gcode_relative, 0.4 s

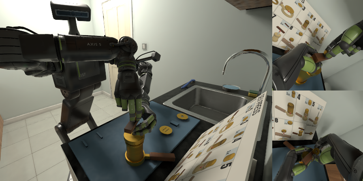R 552 -199 198, 0 0 -100, 60 -80 0, 20, tips 15 30 124, 23 64 125, 6 64 125, -10 41 57, -22 42 51. L 554 -202 142, -8 -99 -15, -100 8 -1, 5, tips 15 -34 124, 24 -54 125, 7 -55 124, -11 -43 56, -22 -41 51. Base. Camera 743 -488 420, -49 79 -37, 85 52 -3

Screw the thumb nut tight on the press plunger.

T1 G91 G1 X-0.3 Y-0.4 Z0.8 A0.1 B-0.1 C-2.2 S4.9
T1 M100 (ring) -0.9 1.4 -1.1
T2 G91 G1 X0.0 Y0.2 Z0.0 A0.0 B0.0 C0.0 S0.0
